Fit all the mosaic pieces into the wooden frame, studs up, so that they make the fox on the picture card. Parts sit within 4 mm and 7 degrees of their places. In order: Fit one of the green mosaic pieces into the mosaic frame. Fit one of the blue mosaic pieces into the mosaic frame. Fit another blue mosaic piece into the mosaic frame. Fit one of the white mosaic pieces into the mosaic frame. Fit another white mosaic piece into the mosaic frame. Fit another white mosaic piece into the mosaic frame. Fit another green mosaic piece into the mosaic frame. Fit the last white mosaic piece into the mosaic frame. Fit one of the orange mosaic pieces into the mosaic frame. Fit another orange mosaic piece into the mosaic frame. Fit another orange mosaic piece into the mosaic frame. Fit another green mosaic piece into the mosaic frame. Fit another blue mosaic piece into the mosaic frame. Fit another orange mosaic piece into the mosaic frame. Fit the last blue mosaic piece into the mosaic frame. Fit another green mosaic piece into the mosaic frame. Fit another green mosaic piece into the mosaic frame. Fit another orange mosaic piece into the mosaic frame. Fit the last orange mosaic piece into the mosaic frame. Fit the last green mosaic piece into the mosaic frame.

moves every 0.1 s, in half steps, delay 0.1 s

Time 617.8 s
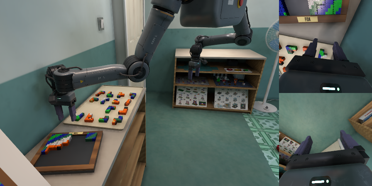C523 R605613583500600500428500431094e669533550 L416605426500600500402500518053e496549431

L510510589500512500500e512506526
L508510559502508501500e507502511
L505512529503506499500e503500499
L502512508
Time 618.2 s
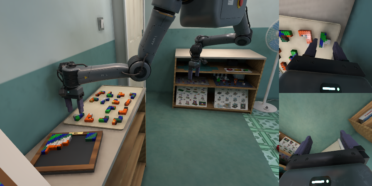C523 R605613583500600500428500431094e669534550 L418607444500600500403500526053e499550437

L500508500500500500500
L500504500
hold
hold
hold
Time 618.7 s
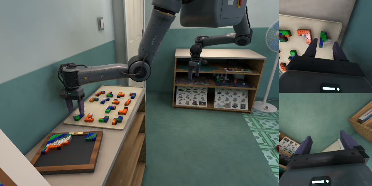C523 R605613583500600500428500431094e669533550 L418609444500600500404500526053e499550435

L499510502500498500500
L501520503
L502522501500498500500
L501522498
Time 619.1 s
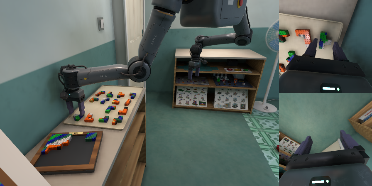C523 R605613583500600500428500431094e669533550 L418612444500600500403500525053e499550433

L500516500
L500508500
hold
hold
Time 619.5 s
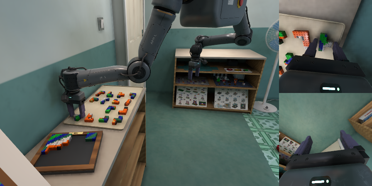C523 R605613583500600500428500431094e669533550 L418615444500600500403500525053e499550430

L500500500500500500477
hold
hold
hold
hold
